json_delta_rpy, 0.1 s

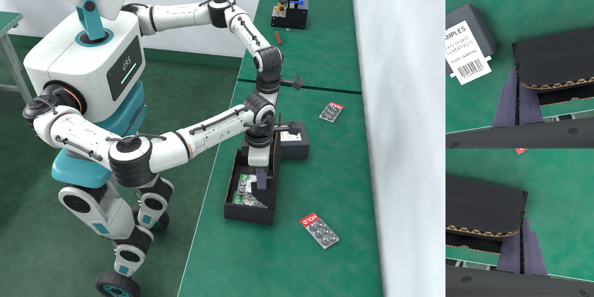R 572 -149 185, 11 0 -99, 10 -99 1, 2. L 561 63 185, 11 1 -99, 1 -100 -1, 2. Base. Camera 628 -815 1004, -17 67 -72, 97 24 0

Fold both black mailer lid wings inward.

{"right": {"position": {"x": -7.8, "y": 0.1, "z": -4.9}, "rotation": {"roll": 0.6, "pitch": -4.5, "yaw": -1.5}, "grip": 0.00}, "left": {"position": {"x": -7.4, "y": -1.0, "z": -4.3}, "rotation": {"roll": 0.0, "pitch": -4.4, "yaw": 1.4}, "grip": 0.00}}
